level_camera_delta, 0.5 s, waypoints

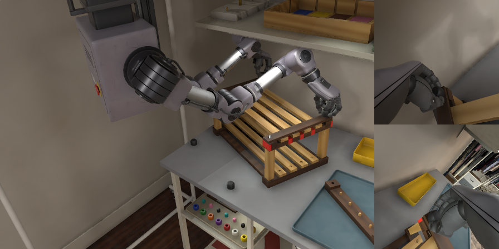R 432 691 1089, 0 100 0, 83 0 -55, 22, tips 15 28 124, 22 66 125, 5 64 125, -11 40 60, -27 38 54. L 269 691 1447, 0 100 -1, -80 -1 -60, 21, tips 14 -29 124, 22 -64 125, 5 -66 125, -12 -41 59, -27 -37 54. Base. Camera 924, -6 54 84, 99 11 0

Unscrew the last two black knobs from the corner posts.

R498500499499375500485t501516495i499491498m500492497r500502496l500501497 L502500502501374501485t503483494i499507498m500510497r500499498l500498497 B500500500
